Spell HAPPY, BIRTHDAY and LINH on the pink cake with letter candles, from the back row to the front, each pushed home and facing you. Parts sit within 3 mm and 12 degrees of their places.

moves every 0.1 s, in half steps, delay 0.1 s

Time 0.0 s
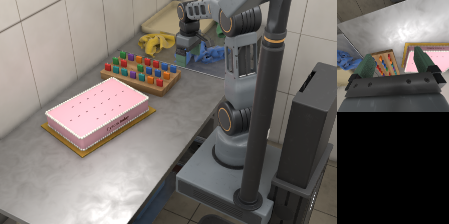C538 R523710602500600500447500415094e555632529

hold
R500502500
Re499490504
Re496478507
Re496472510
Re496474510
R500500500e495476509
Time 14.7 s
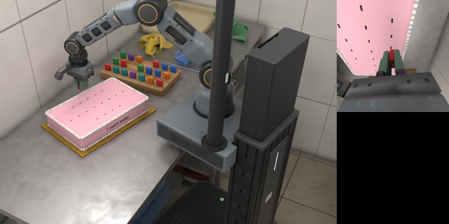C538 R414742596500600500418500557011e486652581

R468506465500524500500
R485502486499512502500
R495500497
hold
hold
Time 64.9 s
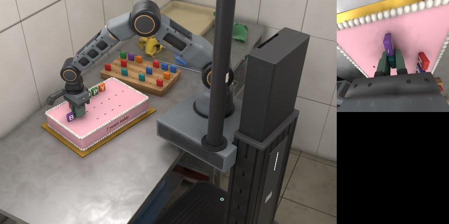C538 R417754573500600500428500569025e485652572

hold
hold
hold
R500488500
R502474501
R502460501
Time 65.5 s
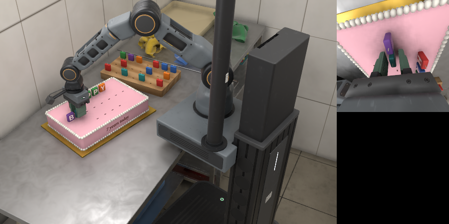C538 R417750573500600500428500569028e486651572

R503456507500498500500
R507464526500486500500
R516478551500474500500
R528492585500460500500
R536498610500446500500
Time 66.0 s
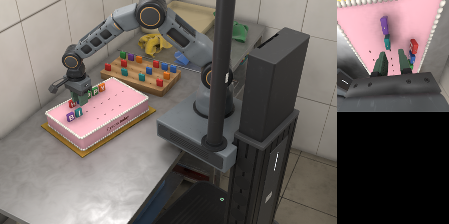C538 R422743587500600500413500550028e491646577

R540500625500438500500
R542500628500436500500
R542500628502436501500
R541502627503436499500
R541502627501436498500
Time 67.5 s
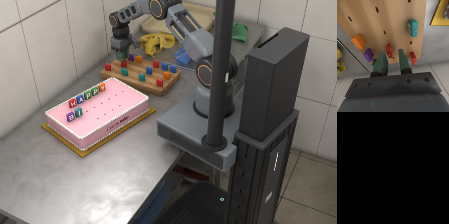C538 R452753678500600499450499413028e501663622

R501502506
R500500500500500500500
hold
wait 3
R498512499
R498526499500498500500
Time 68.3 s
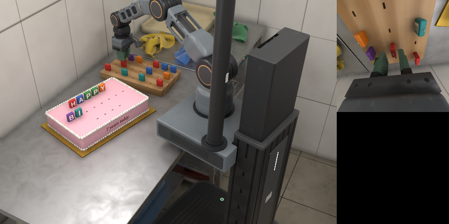C538 R452754679500600499451499413028e501664623

R497536501
R497538501500500500472
R500530500
R500516500
hold
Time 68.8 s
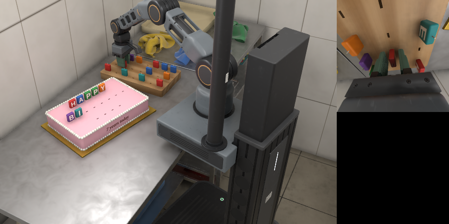C538 R451762679500600499452499412022e499669624

hold
R500500500
hold
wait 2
R500484500
R500466500
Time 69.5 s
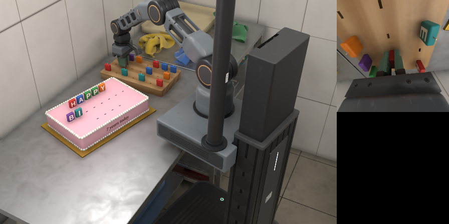C538 R451761679500600499452499412011e500668624

R500444500
R500428500
R501426498
R501436496500502500500
R496460481500510500500
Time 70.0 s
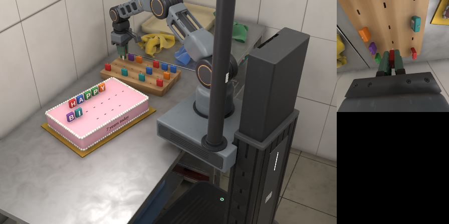C538 R451744679500600500451500413011e503659621

R491482458500520500500
R483494424500538500500
R478498395500552500500
R476498376500560500500
R476500372498564499500
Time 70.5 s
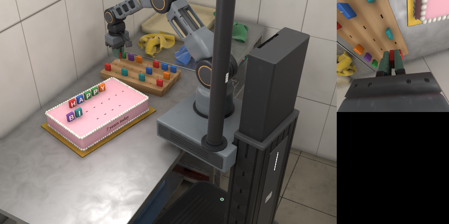C538 R447741656500600501422500437011e503648608

R476500372497564501500
R475500371497564501500
R473500370497566501500
R474500373498564499500
R475500371498566499500
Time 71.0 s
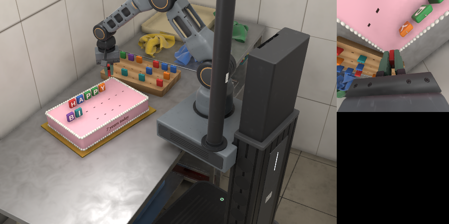C538 R440741621500600500400500493011e502640592

R473500370499566502500
R469500376499564502500
R463504382497564501500
R453508400498562499500
R447510417498556499500
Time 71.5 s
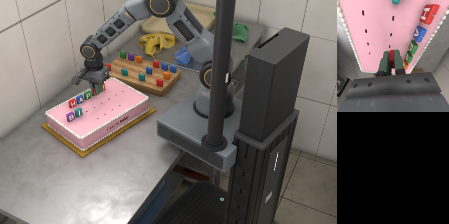C538 R431742589500600500414500551011e497641578

R455510444499542502500
R470506469499526502500
R486502488499512502500
R495500497500504500500
hold
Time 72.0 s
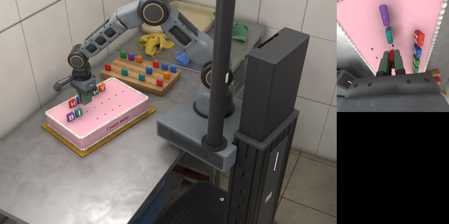C538 R424744580500600500428500569011e493644575

R500500500
R500502500
R500508500
R500516500
R500524500
R500530500
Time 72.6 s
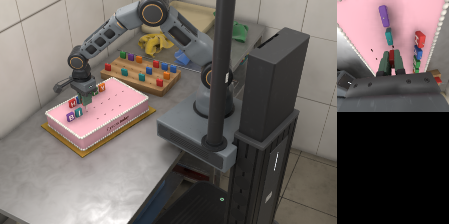C538 R424747580500600500428500569011e491646575

R500530500
R500526500
R500520500
R500514500500500500517
R500508500
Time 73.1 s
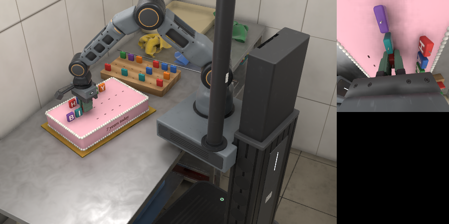C538 R424753580500600500427500569011e489648575

hold
hold
hold
hold
hold
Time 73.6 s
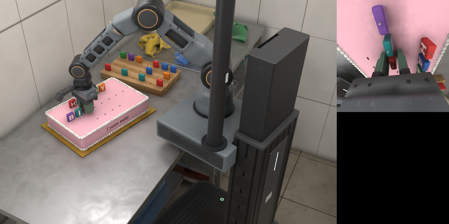C538 R424754580500600500427500569028e488649575

R499498502
hold
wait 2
R500488500
R502474501
R502460501
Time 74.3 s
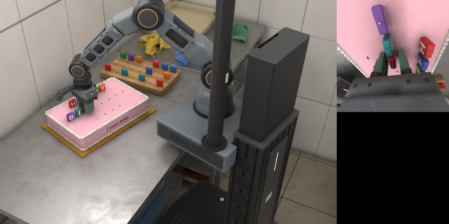C538 R424752580500600500427500569028e490647575

R505456503500496500500
R516464520500488500500
R534478539500478500500
R554490564500464500500
R569498584500452500500
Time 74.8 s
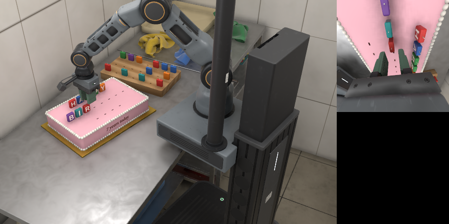C538 R431743589500600500417500556028e497641578

R577500594500446500500
R582500597501444498500
R580500596501444498500
R579502598501444498500
R579502598503444499500
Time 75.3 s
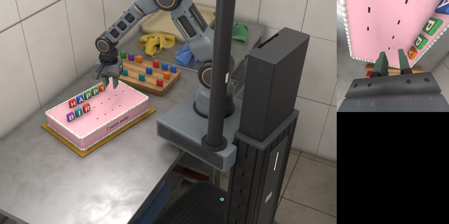C538 R450743612500600499401500512028e509635589

R580500596503444499500
R580500596500444500500
R581502599501444498500
R581506599503444499500
R581510599501444498500
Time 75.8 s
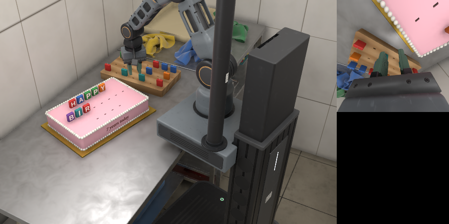C538 R474744641499600500410499455028e518634599

R581520599501444498500
R579530598501444498500
R577536594501446498500
R571534585503452499500
R552526563503464499500
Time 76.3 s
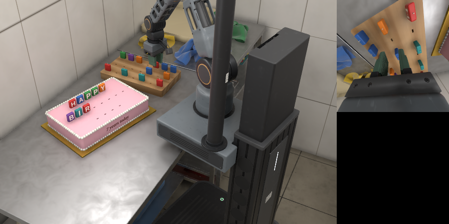C538 R494750663500600499440499420028e523640614

R531516540501478498500
R513508520501490498500
hold
hold
R500500500500500500500
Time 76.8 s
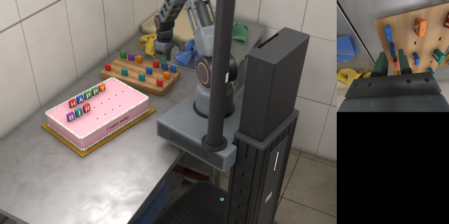C538 R500753671500600500452500412028e525642618

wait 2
R500510500
R499524502
R499534502
R500538500500500500472
R500528500
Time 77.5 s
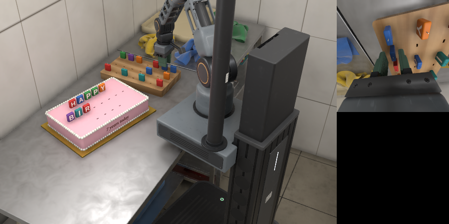C538 R500759671500600500452500412028e523646621

R500516500
hold
hold
hold
hold
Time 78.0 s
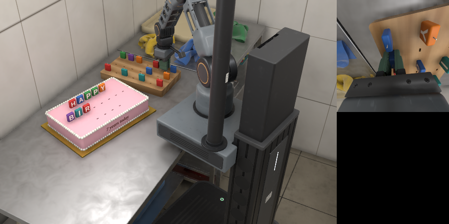C538 R500762671500600500452500412011e523647622

hold
R500486500
R500468500
R500444500
R500428500
R500428500
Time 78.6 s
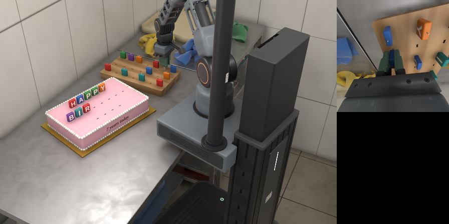C538 R500753671500600500452500412011e525641616

R498436496
R487458484500510500500
R473480465500522500500
R450494438500538500500
R431500416499552502500
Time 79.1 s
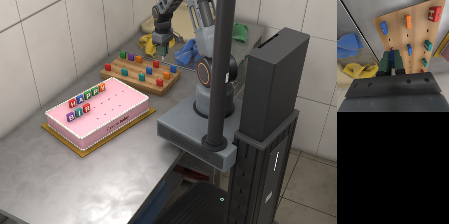C538 R495741666500600500442500419011e525635608

R421500402499560502500
R418500398499562502500
R416500395499564502500
R414500393497564501500
R414500393497566501500
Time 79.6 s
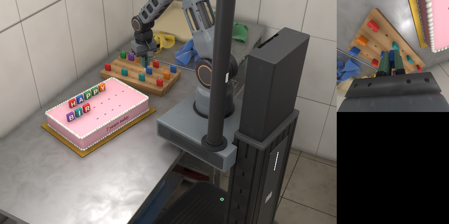C538 R474741639500600500407500463011e518632595

R416500395499566502500
R414500393499566502500
R415502396499564502500
R415504396497564501500
R414504398497564501500
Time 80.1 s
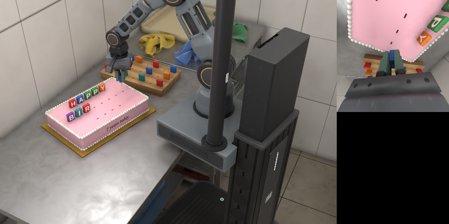C538 R451741610500600501403500524011e508635585

R415508403499562502500
R422510415499556502500
R441510437499542502500
R463508461499526502500
R483504482
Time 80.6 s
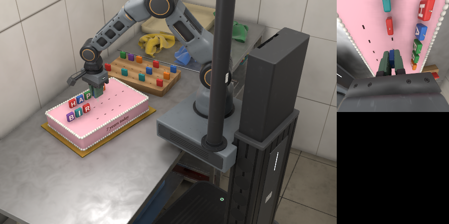C538 R432743588500600500425500566011e497641578

R493500496500504500500
hold
hold
R500508500
R500516500
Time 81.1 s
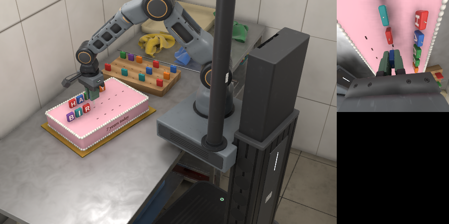C538 R430744587500600500428500569011e496641578

R500524500
R500530500
R500530500
R500528500
R500520500
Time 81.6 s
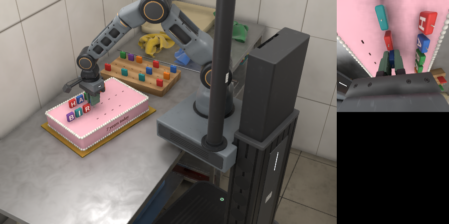C538 R430751587500600500427500569011e493645578

R500514500500500500517
hold
hold
hold
hold
